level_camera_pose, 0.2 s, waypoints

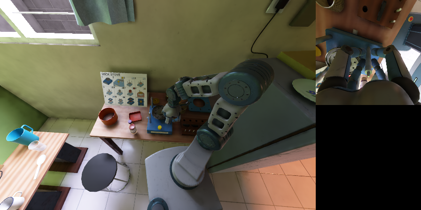R 87 647 381, 0 100 0, -50 0 -86, 27, tips 0 -23 158, 23 0 157, 0 23 158, -23 0 157. Base. Head -11 52. Camera 771, 0 79 61, 100 0 0
R522662345500600500450500414027t500500500i500500500m500500500r500500500 B500500500 E500500

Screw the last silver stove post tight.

R522662345500600500497500400027i500500499 E501500
